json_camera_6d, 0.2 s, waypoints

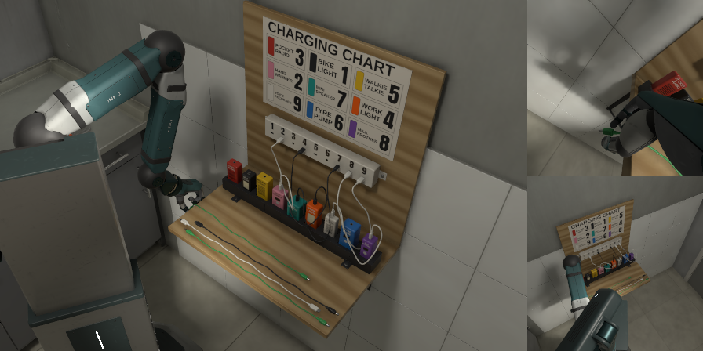R -221 99 1628, 4 76 64, 75 -45 48, 10, tips 15 29 124, 15 64 125, 6 43 74. Base. Camera 1989, 0 -74 -67
{"arm": {"position": [-0.221, 0.099, 1.628], "rotation": [-0.658, -0.463, 0.594, 0.752, -0.449, 0.483], "gripper": 0.010, "thumb": [0.015, 0.029, 0.124], "index": [0.015, 0.064, 0.125], "middle": [0.006, 0.043, 0.074]}, "base": [0.000, 0.000, 0.000]}

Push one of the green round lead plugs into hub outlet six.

{"arm": {"position": [-0.221, 0.099, 1.629], "rotation": [-0.654, -0.469, 0.594, 0.756, -0.443, 0.482], "gripper": 0.006, "thumb": [0.015, 0.033, 0.124], "index": [0.015, 0.060, 0.125], "middle": [0.006, 0.043, 0.074]}, "base": [0.000, 0.000, 0.000]}
